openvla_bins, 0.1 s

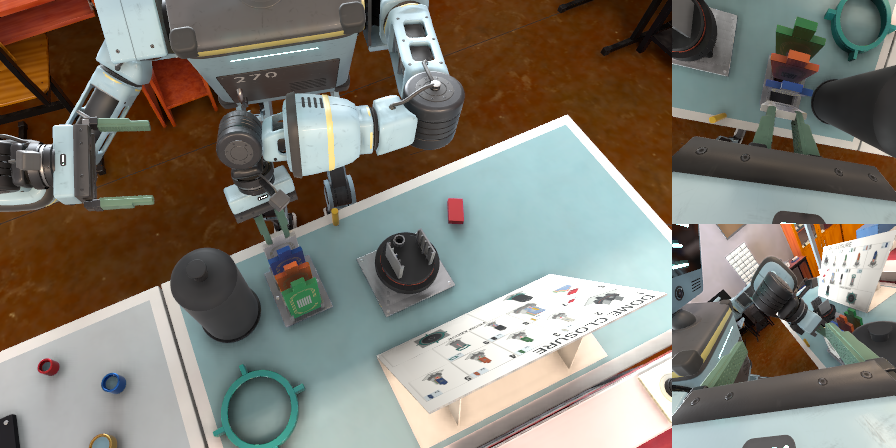R -300 -96 747, 97 -7 25, 11 98 -17, 110. L -111 17 886, 18 71 68, -91 39 -16, 23. Base. Camera 951, -5 -46 -88

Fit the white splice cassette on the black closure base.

128 128 128 128 128 128 255 128 127 127 128 128 128 0 128 128 128
